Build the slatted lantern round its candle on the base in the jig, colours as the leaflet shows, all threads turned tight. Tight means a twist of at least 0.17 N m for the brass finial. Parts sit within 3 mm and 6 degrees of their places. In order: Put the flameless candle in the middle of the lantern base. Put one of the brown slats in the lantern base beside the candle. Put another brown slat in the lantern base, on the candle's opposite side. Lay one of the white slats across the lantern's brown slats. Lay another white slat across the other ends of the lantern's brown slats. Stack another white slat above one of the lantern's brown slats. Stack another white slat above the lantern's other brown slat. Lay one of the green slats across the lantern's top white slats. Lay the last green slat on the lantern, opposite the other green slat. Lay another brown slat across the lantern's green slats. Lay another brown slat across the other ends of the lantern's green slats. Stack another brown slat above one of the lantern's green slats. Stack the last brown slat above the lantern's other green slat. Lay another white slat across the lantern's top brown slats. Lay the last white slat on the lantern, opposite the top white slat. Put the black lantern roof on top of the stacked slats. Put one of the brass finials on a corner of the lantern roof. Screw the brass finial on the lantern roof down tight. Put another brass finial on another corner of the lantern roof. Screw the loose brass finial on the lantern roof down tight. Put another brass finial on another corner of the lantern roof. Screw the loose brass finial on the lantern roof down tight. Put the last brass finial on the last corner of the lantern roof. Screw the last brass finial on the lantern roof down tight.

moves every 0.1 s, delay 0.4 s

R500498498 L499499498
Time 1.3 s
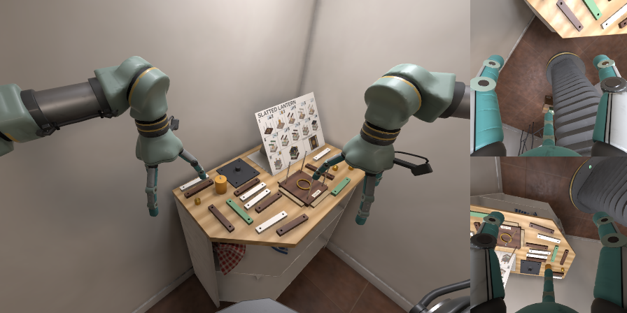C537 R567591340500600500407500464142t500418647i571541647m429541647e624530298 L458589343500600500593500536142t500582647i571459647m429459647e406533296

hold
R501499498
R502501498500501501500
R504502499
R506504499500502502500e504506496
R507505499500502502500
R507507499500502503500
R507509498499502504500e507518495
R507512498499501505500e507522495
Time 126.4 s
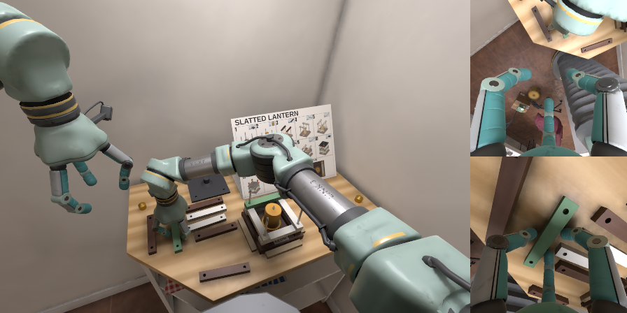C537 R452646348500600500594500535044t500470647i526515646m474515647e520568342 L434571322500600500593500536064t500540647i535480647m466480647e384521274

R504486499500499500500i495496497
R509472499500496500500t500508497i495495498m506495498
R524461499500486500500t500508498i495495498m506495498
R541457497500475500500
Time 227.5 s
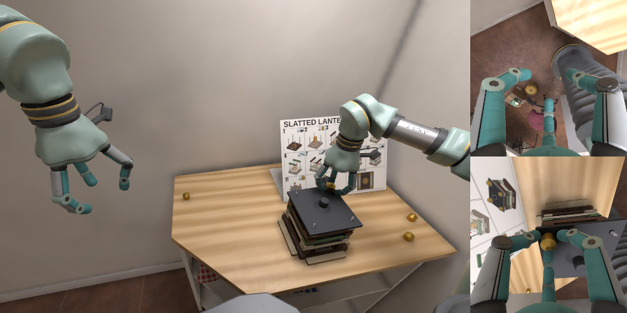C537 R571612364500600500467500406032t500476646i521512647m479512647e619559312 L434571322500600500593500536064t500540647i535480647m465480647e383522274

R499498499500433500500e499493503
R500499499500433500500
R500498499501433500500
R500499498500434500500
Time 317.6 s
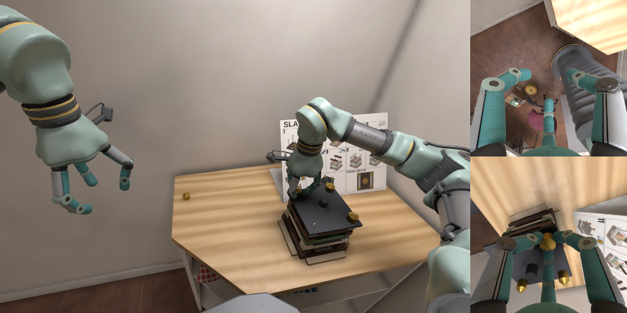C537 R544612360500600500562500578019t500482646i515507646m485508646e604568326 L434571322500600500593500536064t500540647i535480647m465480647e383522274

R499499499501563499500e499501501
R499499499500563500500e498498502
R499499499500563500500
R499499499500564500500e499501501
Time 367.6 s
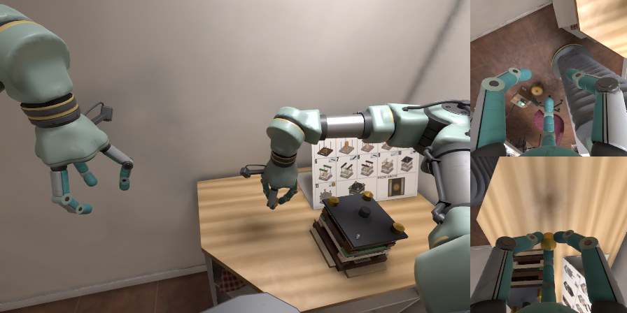C537 R529613351499600500536500593019t500482646i516509646m485508646e596545332 L434571322500600500593500536064t500540647i535480647m465480647e383522274

R563495467
R557497470
R549498474
R537498480
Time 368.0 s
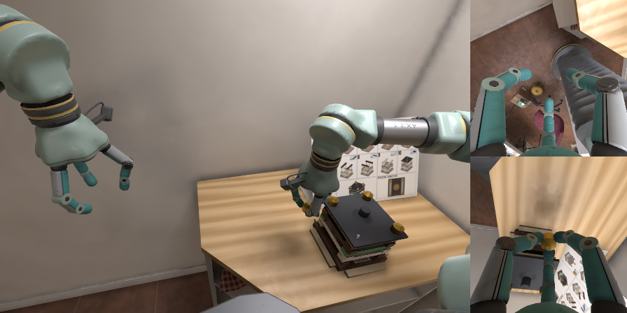C537 R549608340500600501516500599019t500482646i516509646m485508646e616546315 L434571322500600500593500536064t500540647i535480647m465480647e383522274

R527499485
R515499491
hold
R501498499
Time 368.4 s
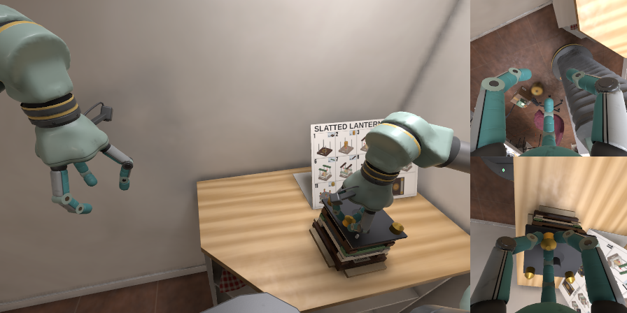C537 R569607331499600500515500599019t500482646i516509646m485508646e631556293 L434571322500600500593500536064t500540647i535480647m465480647e383522274

hold
hold
hold
hold
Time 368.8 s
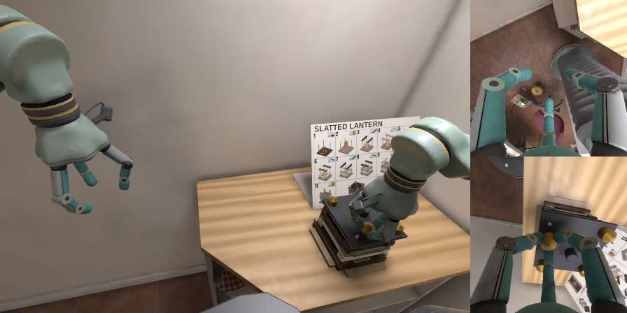C537 R578607326500600500516500599019t500482646i516509646m485508646e634560284 L434571322500600500593500536064t500540647i535480647m465480647e383522274

hold
hold
R499498499
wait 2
R498499498
R496499497
R494500497
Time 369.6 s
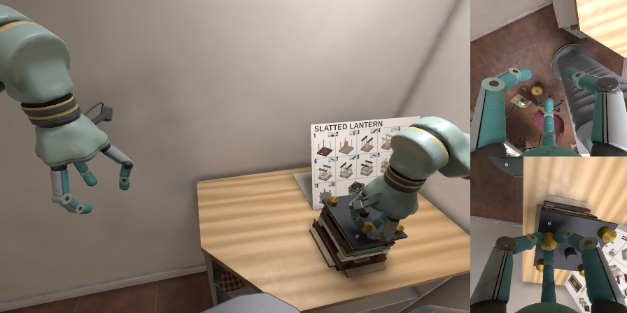C537 R578607326500600500516500599019t500482646i516509646m485508646e634559284 L434571322500600500593500536064t500540647i535480647m465480647e383522274

R493500496
R493500496i493495497m507495497
R493500496
R493500497
R493500497
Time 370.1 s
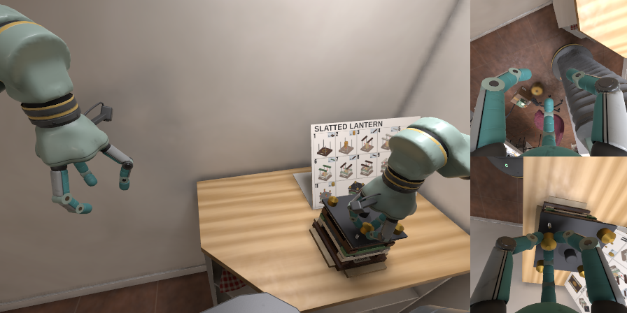C537 R577607326500600500516500599019t500482646i516509646m485508646e633559285 L434571322500600500593500536064t500540647i535480647m465480647e383522274

R494500497
R496502498
R498503498
R499504499
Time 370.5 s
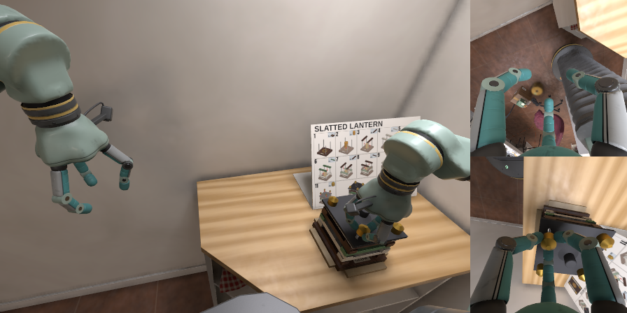C537 R575608325500600500516500599019t500482646i516509646m485508646e633558287 L434571322500600500593500536064t500540647i535480647m465480647e383522274

R500505499
R500505499
R500506498
R499504498
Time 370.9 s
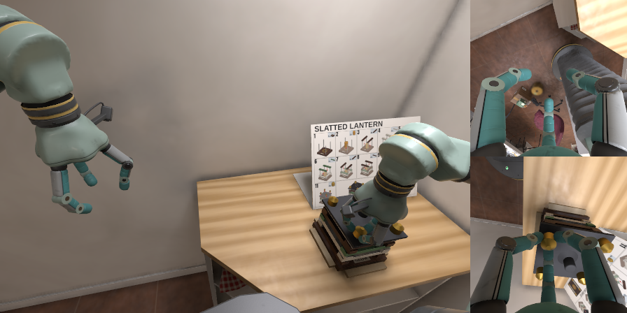C537 R573609324500600500516500599019t500482646i516508646m485508646e633558288 L434571322500600500593500536064t500540647i535480647m465480647e383522274

hold
hold
R499499498500504500500
R499499499500523500500t500510496i487492494m513493493
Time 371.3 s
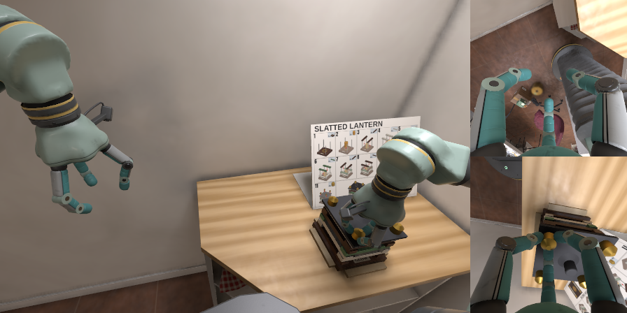C537 R573612324500600500516500599019t500482646i516508646m485508646e633558287 L434571322500600500593500536064t500540647i535480647m465480647e383522274

R499499498500544500500t500513494i484490491m517490490
R499499498500559500500
R499499498500563500500i483490490e499503501
R499499499500564501500
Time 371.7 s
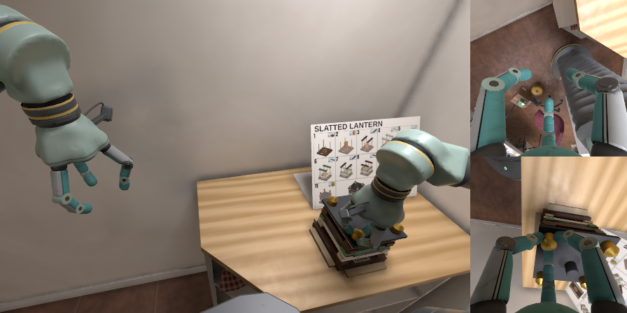C537 R573612325500600500519500598019t500482645i516509646m485508646e633558287 L434571322500600500593500536064t500540647i535480647m465480647e383522274

R499499499500564500500
R499499499500564500500
R499499499500564500500
R499499499500564500500e499503502 Le500501501
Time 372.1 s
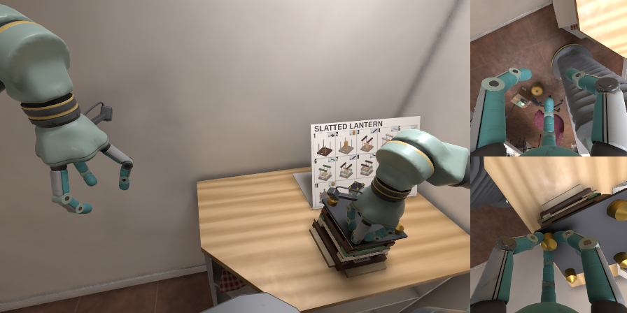C537 R573612324500600500579500561018t500483645i515508646m485508646e633558287 L434571322500600500593500536064t500540647i535480647m465480647e383522274

R499499499500564500500
R499499499500564500500
R499499499500564500500
R499499499500564500500
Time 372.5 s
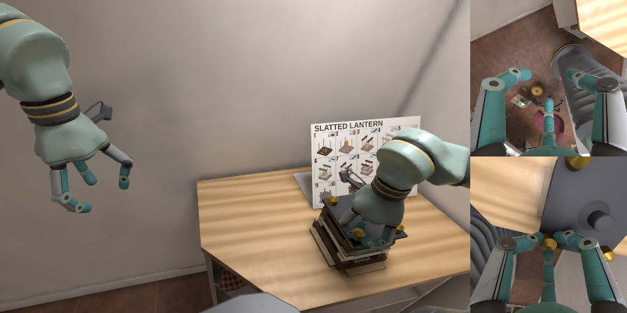C537 R573612324500600500600500493018t500483645i515508646m485508646e633558288 L434571322500600500593500536064t500540647i535480647m465480647e383521274

R499499500500564500500
R499499500500565500500e499502503 Le501500502
R500499499500565500500
R500499499500564500500
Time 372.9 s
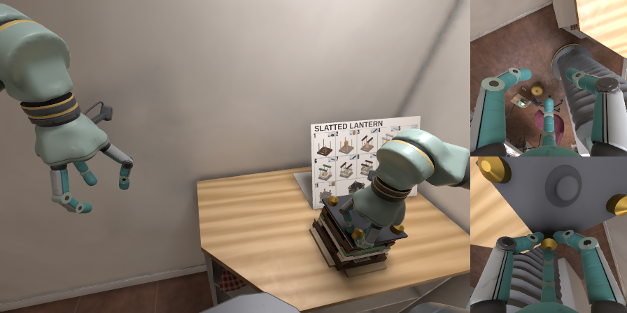C537 R573612324500600500555500416018t500483645i515508646m486508646e633560287 L434571322500600500593500536064t500540647i535480647m465480647e383522274

R500499499500564500500
R500499499499564500500
R500499499500564500500
R500499499500564500500
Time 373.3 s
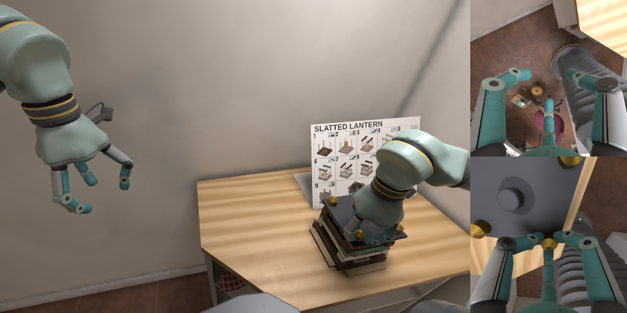C537 R573612325499600500475500403018t500483645i515508646m486508646e633561288 L434571322500600500593500536064t500540647i535480647m465480647e383522275

R500499499500564499500
R500499499499564500500
R500499498499564500500
R500499498500564500500
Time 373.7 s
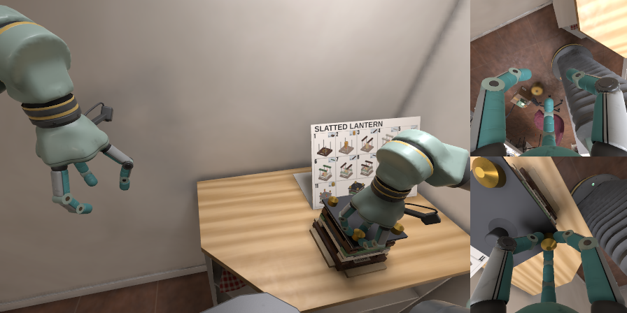C537 R573612325499600500412500452018t500483645i516508646m486508646e633561287 L434571322500600500593500536064t500540647i535480647m465480647e383522274

R500499498500560500500
R499499498500541500500
R499498498500520500500
hold
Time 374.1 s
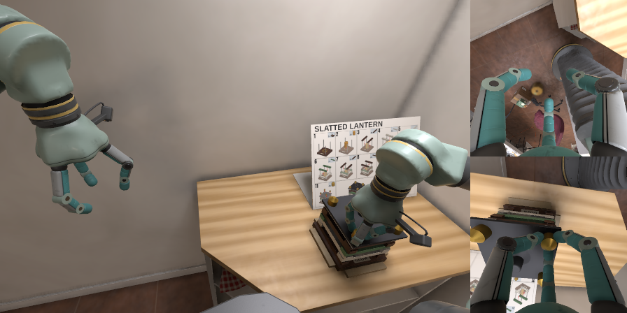C537 R573612325500600500405500531018t500483645i516508646m486508646e633560287 L434571322500600500593500536064t500540647i535480647m465480647e383522274

hold
hold
R499499498500494500500t500507497i491495496m508495496
R499499498500485500500t500501500i499500500m501500500e499501502
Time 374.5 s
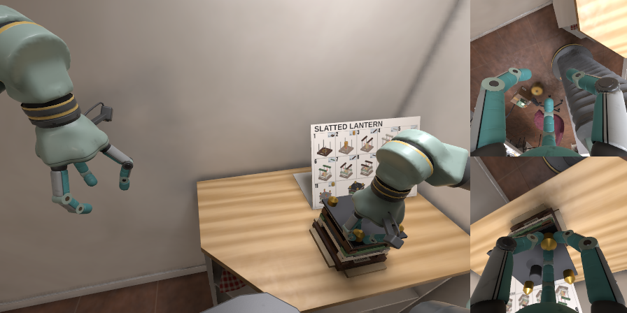C537 R573612325500600500429500570018t500483645i515508646m485508646e633560287 L434571322500600500593500536064t500540647i535480647m465480647e383522274

R499499498500467500500t500498500i501501500m499501500
R500499499500450500500t500497500i503501500m499501500
R500499499500439500500t500497500i504501500m498502500
R500498499501435500500
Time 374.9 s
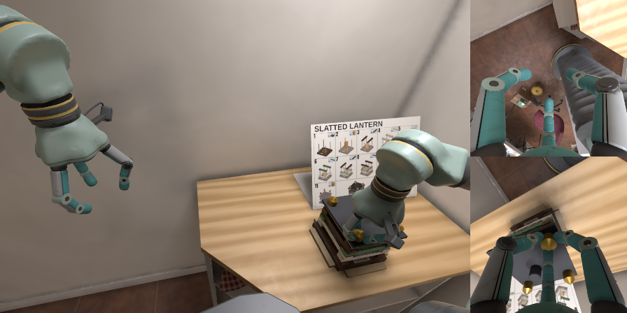C537 R573612325500600500427500568019t500483646i515509646m485508646e632560287 L434571322500600500593500536064t500540647i535480647m465480647e383522274

R500498499501435500500t500499500e500499500
R499498498500435500500t500499500i502501500m498502500
R499498498500435500500t500498500m498502500
R499499499500434500500
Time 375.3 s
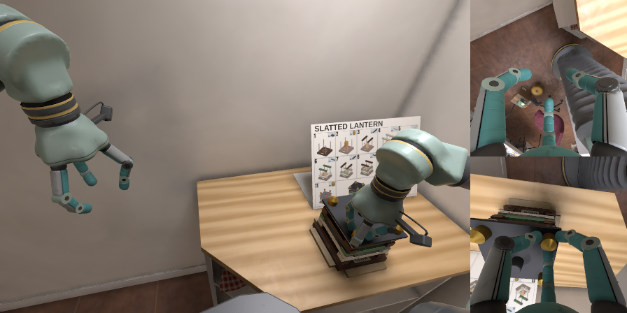C537 R573612325500600499401500512025t500479646i518510646m482509646e633560288 L434571322500600500593500536064t500540647i535480647m465480647e383522274

R500499499500434500500
R500498499500435500500e499501501
R500498498501435500500
R499498499501435501500
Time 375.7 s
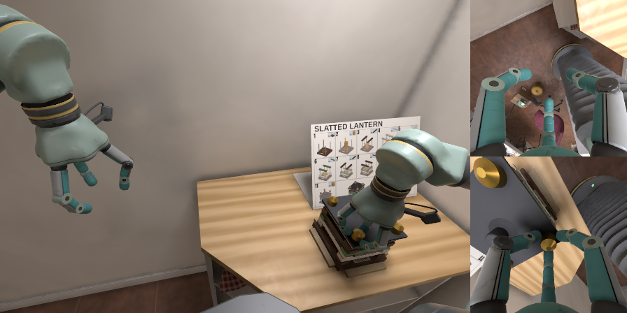C537 R573612325500600500425500434030t500478646i520511646m480511646e633559288 L434571322500600500593500536064t500540647i535480647m465480647e383522274

R499498498500435500500
R500498499500435500500
R500498499501434500500
R500499499501434500500
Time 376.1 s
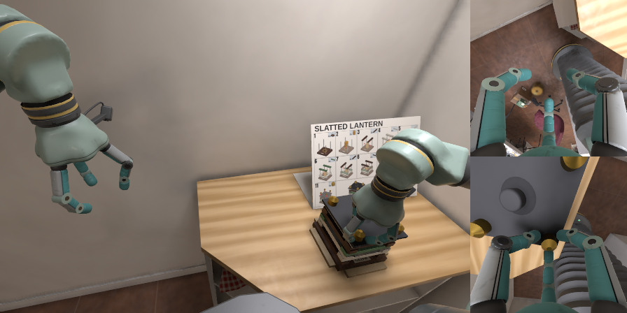C537 R573612325500600500499500400031t500477646i521511646m480512647e633559287 L434571322500600500593500536064t500540647i535480647m465480647e383522274

R499499498500435500500
R499499498500435500500e499500502
R499498499500435500500
R500498499500435500500
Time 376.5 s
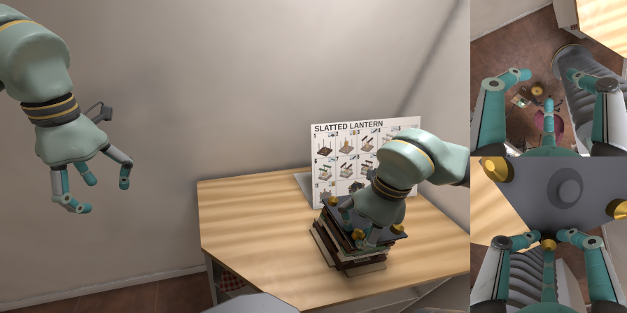C537 R573612325500600500574500433031t500477646i521511646m480512647e633558287 L434571322500600500593500536064t500540647i535480647m465480647e383522274

R500498499500435500500
R500498498500435500500
R499498498500435500500
R499498498500435500500
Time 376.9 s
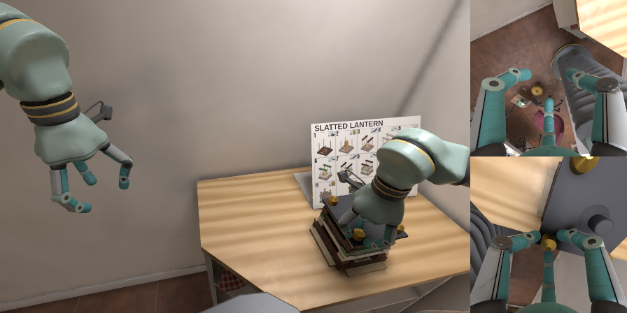C537 R573612325500600500600500510031t500477646i521511646m480512647e633557287 L434570322500600500593500536064t500540647i535480647m465480647e383522274

R499499499500434501500e499502502 Le500501501
R500499499500438501500
R500498499501458500500
R500499498501480500500
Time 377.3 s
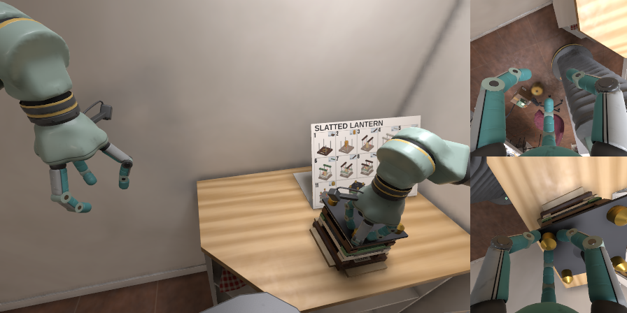C537 R573611324500600500560500580031t500477646i521511646m480512647e633556287 L434570322500600500593500536064t500540647i535480647m465480647e383522274

hold
hold
R499498499
Rt500503500i497499500m504498500
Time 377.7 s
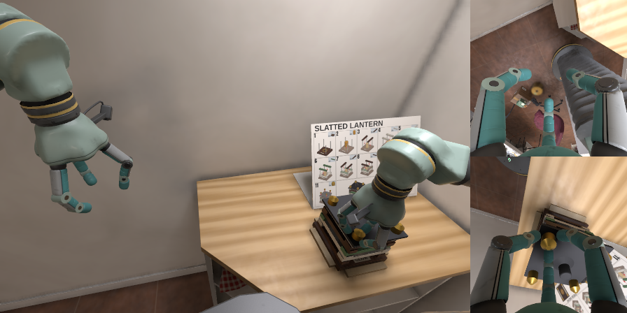C537 R573612325500600500500500600031t500477646i521511646m480512647e633557287 L434571322500600500593500536064t500540647i535480647m465480647e383522274

Rt500509500i492496500
Rt500506501i494497501m504498500
Ri496498500m504498500
Rt500498500i500500499m504497500
Rt500505498i495497497m504497498
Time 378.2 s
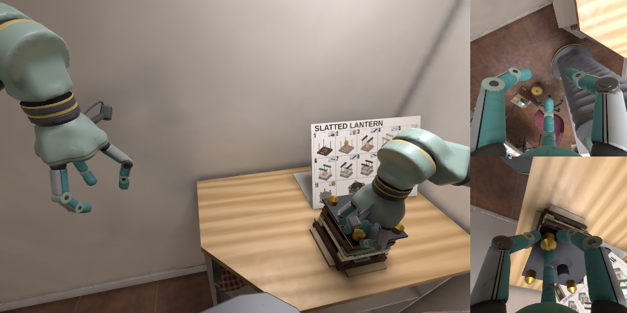C537 R573612325499600500495500600028t500478646i519511646m481511647e633557287 L434571322500600500593500536064t500540647i535480647m465480647e383522274

Rt500511495i488493494m510494494
Rt500514494i485491492m513493492
R499499499500504500500i486492493
R500498499500522500500t500512495
R500498499500543500500m512494494
R499498499500557499500
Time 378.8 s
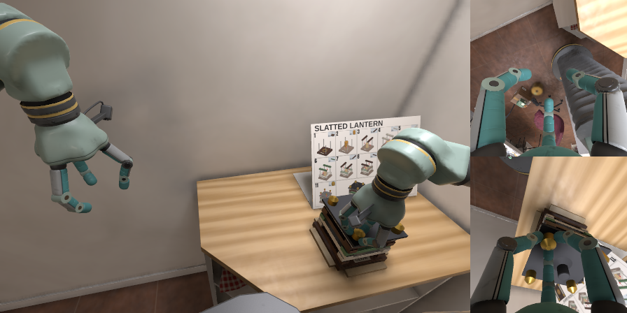C537 R573612325499600500495500600020t500482647i515509646m484509647e633557287 L434571322500600500593500536064t500540647i535480647m465480647e383522274

R499498499500561499500t500512494i485491492m513493493
R499499499500561500500t500513494i484490492
R500499499500561500500i484490491m515492492
R500498499500562500500t500514493i483489490m516491491e499503502 Le500500501
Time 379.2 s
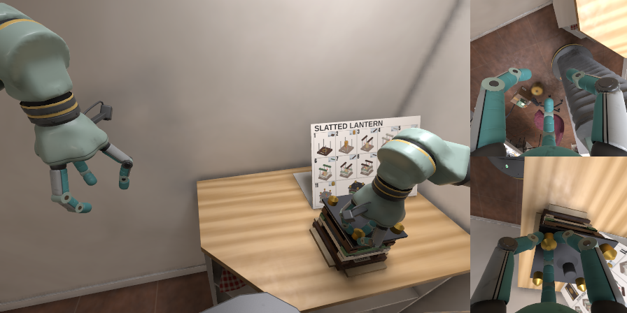C537 R573612325499600500511500599019t500483647i515509646m485509646e633557287 L434571322500600500593500536064t500540647i535480647m465480647e383522274

R500498499500562500500t500515492i482489489m517491490
R500498499500562500500t500516492m517490490
R500499499500562500500i481488489
R500498499500562500500i482488489
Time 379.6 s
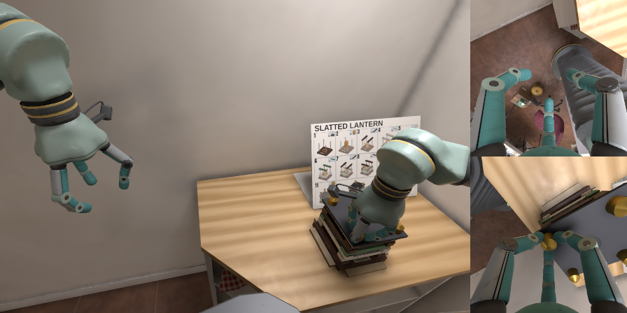C537 R573612325500600500583500556018t500483647i515509646m485509646e633557287 L434571322500600500593500536064t500540647i535480647m465480647e383522274

R500498499500562499500
R500499499500562499500e498502503
R500499499500562500500
R500498499500562500500
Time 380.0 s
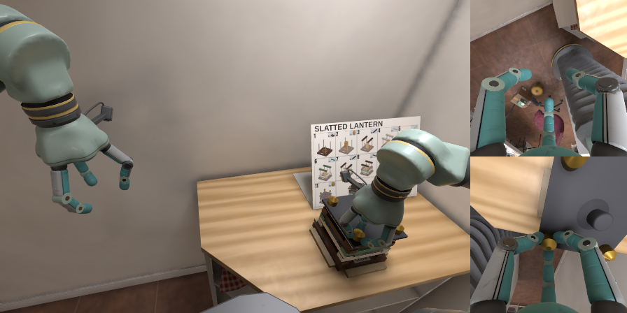C537 R573612324499600500599501490018t500483646i515508646m485508646e633558287 L434571322500600500593500536064t500540647i535480647m465480647e383522274

R500498499500562500500
R500499499500562500500
R500499499500561500500
R500499499500561500500e499503503 Le500501501
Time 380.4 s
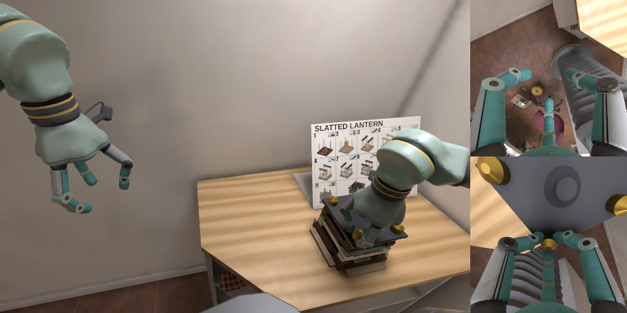C537 R573612325500600500562500422018t500483646i515508646m485508646e633558287 L434571322500600500593500536064t500540647i535480647m465480647e383522274

R500498499499562500500
R500498499500562500500
R499499499500562500500
R499499498500562500500
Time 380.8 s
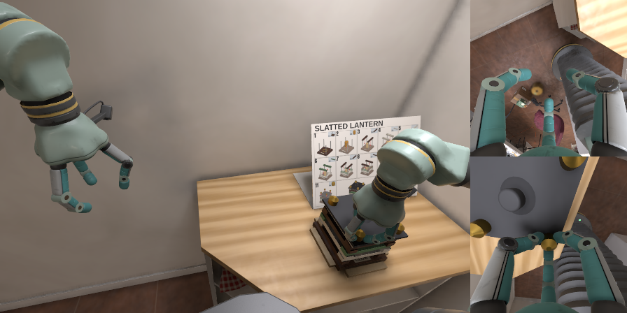C537 R573612325500600500488500401018t500483646i515509646m485508646e633558287 L434570322500600500593500536064t500540647i535480647m465480647e383522274

R499499498500562500500
R499499499500562500500e498502502
R499499499499561500500
R499498499500561500500
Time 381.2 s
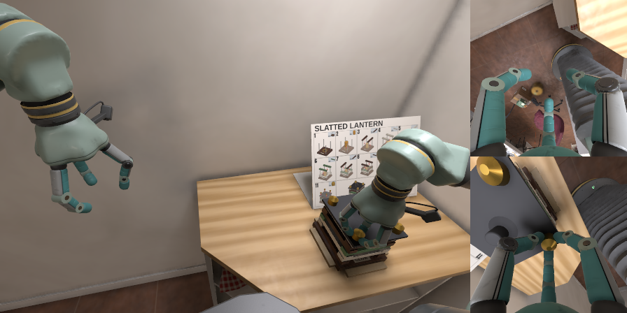C537 R573612325500600500415500447018t500484646i515509646m485509646e633559287 L434571322500600500593500536064t500540647i535480647m465480647e383522274

R500499499500558500500
R499499499500540500500
R499499499500519500500
hold
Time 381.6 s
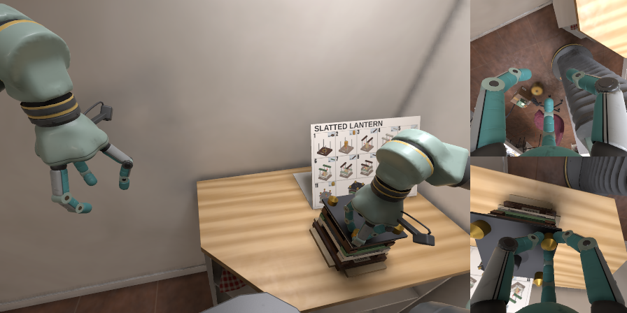C537 R573612325500600500401500514018t500483646i515508646m485508646e632560288 L434571322500600500593500536064t500540647i535480647m465480647e383522274

Rm517492490
hold
Rt500512495i486491493m513494493
R499498499500494500500t500504498i495497498m505498498
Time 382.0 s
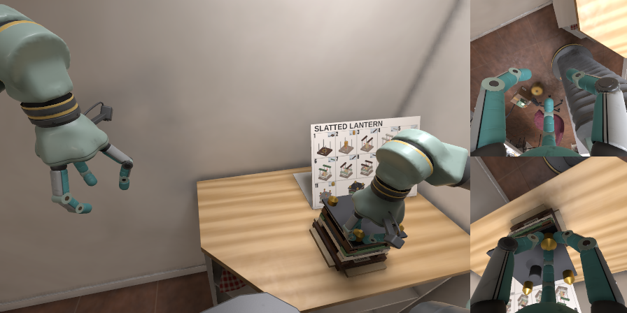C537 R573612325500600500429500570018t500483646i515508646m485508646e633560288 L434571322500600500593500536064t500540647i535480647m465480647e383522275

R499498499500485500500t500499500i501500500m499500500
R499499499501467500500t500498500i502501500m498501500e500501500
R500499499501450500500t500497500i503501500m498502500
R500499498500439500500t500497500i504502500m497503500
R500498498500435500500t500496499i504502499
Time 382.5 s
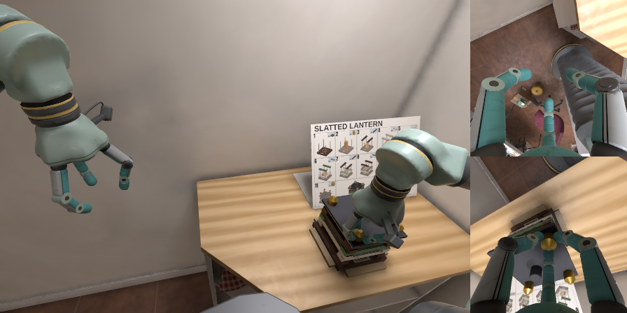C537 R573612325500600500428500570019t500483647i515508647m485508646e632560288 L434571322500600500593500536064t500540647i535480647m465480647e383522275

R500498498500435500500m497502500
R499498499500435500500t500498500i502501500e499499502
R499498498500435500500
R499498499501435500500
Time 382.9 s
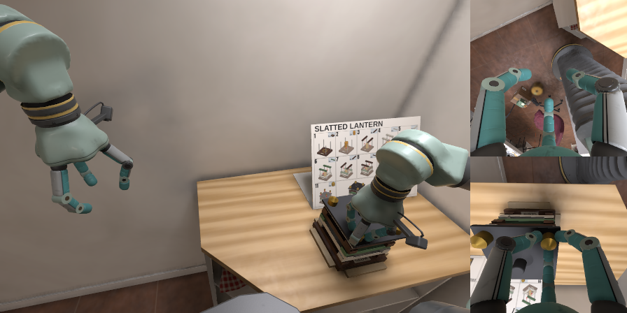C537 R573612325500600500402500522026t500479647i518510647m482510646e633560287 L434571322500600500593500536064t500540647i535480647m465480647e383522274

R500499498501435500500
R500499498500434500500
R500498498500434500500
R499498499500435500500e498500502
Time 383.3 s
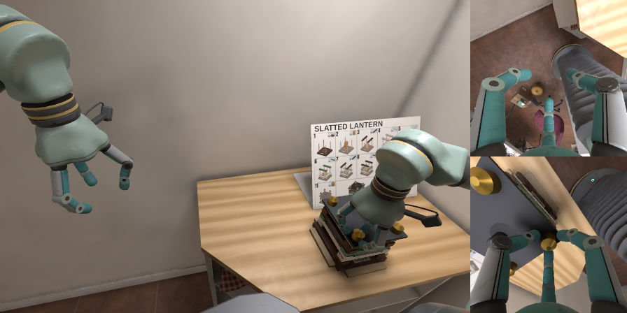C537 R573612325500600500418500442032t500476647i521512646m480512646e633559288 L434571322500600500593500536064t500540647i535480647m465480647e383522274

R499498499501435500500
R500498499501435500500
R500499499500435500500
R500499499500435500500
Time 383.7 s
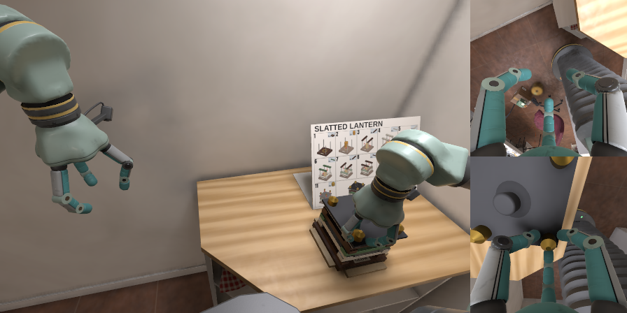C537 R573612324500600500489500401032t500476647i521512646m479512646e633558287 L434571322500600500593500536064t500540647i535480647m465480647e383522274

R499498499500435500500
R499498498500434500500
R499498498500434500500e498501501
R500498499500435500500
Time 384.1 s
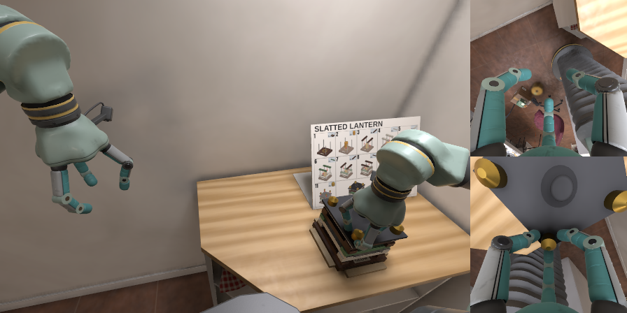C537 R573612325500600500566500425032t500476647i521512646m479512646e633558287 L434571322500600500593500536064t500540647i535480647m465480647e383522274

R500498499501435500500
R500499499500435500500
R499499498500435500500
R499498499500435500500
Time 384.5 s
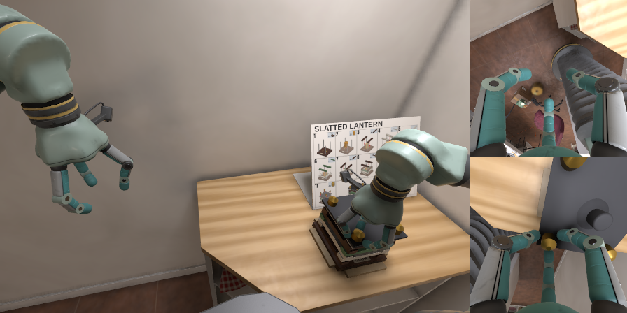C537 R573612324500600500600500500032t500476647i521512646m479512646e633558287 L434571322500600500593500536064t500540647i535480647m465480647e383522274

R499498499500435501500
R500498499500438500500
R500499498500458500500
R500498498500480500500
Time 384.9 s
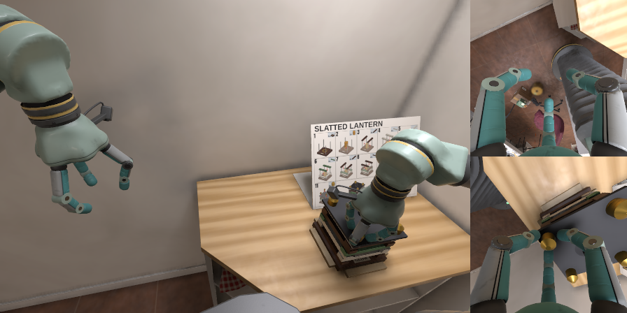C537 R573612325500600500568500574032t500476647i521512646m479512646e633557287 L434571322500600500593500536064t500540647i535480647m465480647e383522274

R499498499
hold
hold
Rt500505500i493496500m507496500
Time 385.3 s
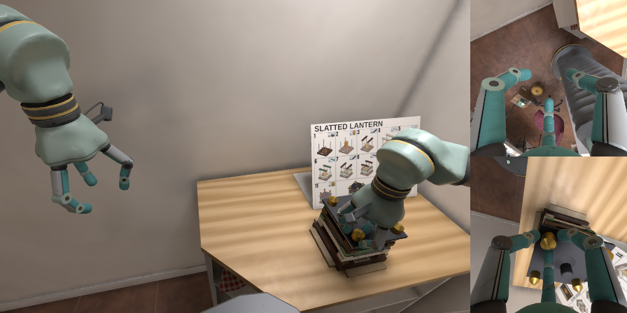C537 R573612325500600500504500600032t500476647i521512646m479512646e633556287 L434571322500600500593500536064t500540647i535480647m465480647e383522274

Ri491495500m508495500
Rt500505500i496498500m504498500
Rt500505500i495498500m502499500
Rt500504499i495498498m505497498
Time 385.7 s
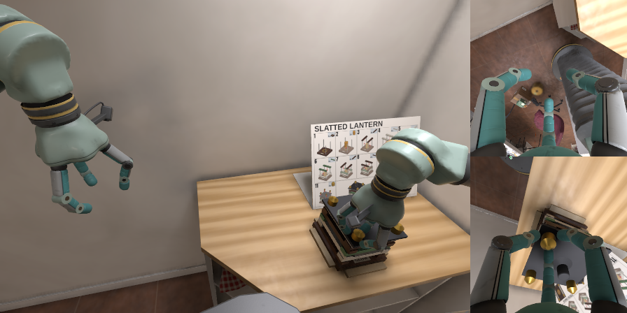C537 R573612325500600500495500600032t500476647i521512646m479512646e633556287 L434571322500600500593500536064t500540647i535480647m465480647e383522274

Rt500509496i488493494m512493494
Rt500514493i482489489m519489489
Rt500515492i481489488m520489488
R499498499501511500500
R499498498501532500500t500514493
